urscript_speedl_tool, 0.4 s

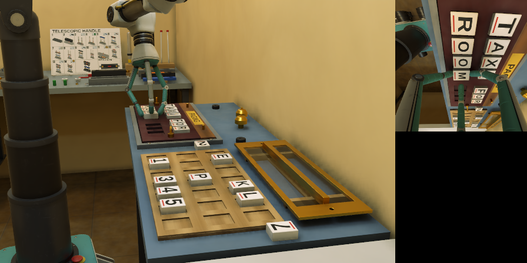R -141 321 1264, 11 91 -39, 94 -22 -25, 39, tips 0 -28 199, 25 16 200, -17 10 198. Base. Camera 360, 0 29 96, 100 0 0

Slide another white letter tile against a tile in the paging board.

speedl(in_tool([0.003, -0.001, 0.004, 0.00, 0.00, 0.00]), a=5)
rq_move(221)
set_thumb([0.000, 0.000, 0.000])
set_index([0.000, 0.000, 0.000])
set_middle([0.000, 0.000, 0.000])
set_base([0.000, 0.000, 0.000])
